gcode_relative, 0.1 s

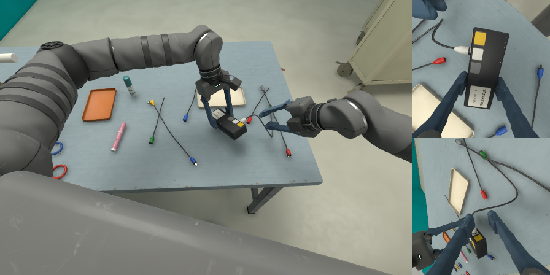R 504 -80 113, 40 54 -74, -39 -63 -67, 28. L 499 70 74, -18 -30 -94, -78 62 -4, 55. Camera 86 18 612, 51 13 -85, 25 -97 0

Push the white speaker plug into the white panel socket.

T1 G91 G1 X-5.0 Y-17.6 Z-1.9 A-6.0 B4.3 C-0.3 S28.0
T2 G91 G1 X1.7 Y-1.6 Z-4.2 A3.3 B-2.4 C-4.3 S44.7
